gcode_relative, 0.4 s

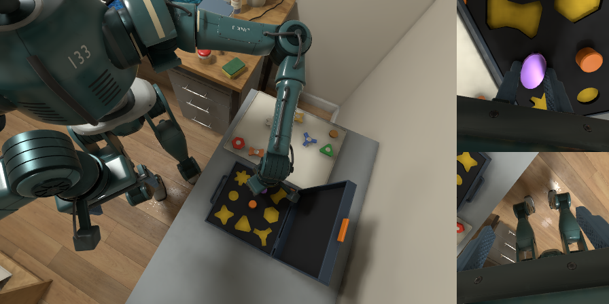R 352 9 293, 0 0 -100, 0 -100 0, 110. L 437 330 45, 0 0 -100, 8 -100 0, 31. Base. Camera 517 155 731, -32 18 -93, 47 88 1

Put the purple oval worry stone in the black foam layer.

T2 G91 G1 X0.0 Y-0.1 Z-0.3 A0.0 B0.0 C0.0 S59.5
